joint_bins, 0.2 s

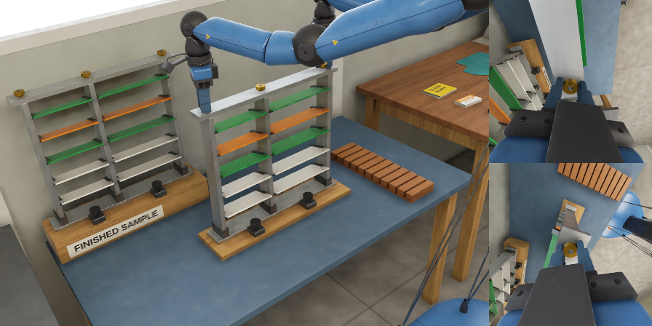R joints -26 55 50 0 -105 86, 649 66 488, 0 0 -100, -86 -51 0, 26. L joints 28 59 42 0 -101 -139, 656 516 489, 0 0 -100, -93 37 0, 31. Torso joints 839. Base. Camera -467 1139 1074, 71 -47 -52, -59 -81 -7

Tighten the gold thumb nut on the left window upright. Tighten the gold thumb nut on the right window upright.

128 128 127 128 128 128 106 128 128 128 128 128 128 111 128 128 128 128
